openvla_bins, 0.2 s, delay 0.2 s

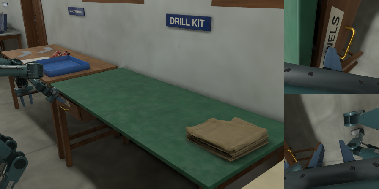R -757 60 1905, 9 92 38, -79 30 -54, 40. L -602 52 2183, 59 50 63, -54 83 -15, 0. Base. Camera 1519, -4 -94 -35

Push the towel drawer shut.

128 128 128 128 128 128 93 128 128 128 128 128 127 0 128 128 128
